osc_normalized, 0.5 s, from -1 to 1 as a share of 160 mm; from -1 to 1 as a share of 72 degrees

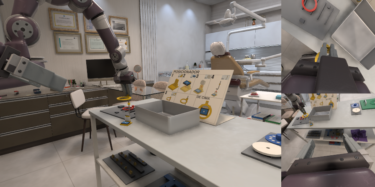R 336 -65 291, 40 77 -50, 87 -48 -4, 94. L 356 513 160, 10 36 -93, 97 -26 0, 13. Base. Camera 597 -381 320, -19 97 -17, 98 18 -4

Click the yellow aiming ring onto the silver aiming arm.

[0.000, 0.000, 0.000, 0.000, 0.000, 0.000, -1.00, 0.001, -0.002, -0.158, 0.000, 0.000, 0.000, 1.00, 0.000, 0.000, 0.000]
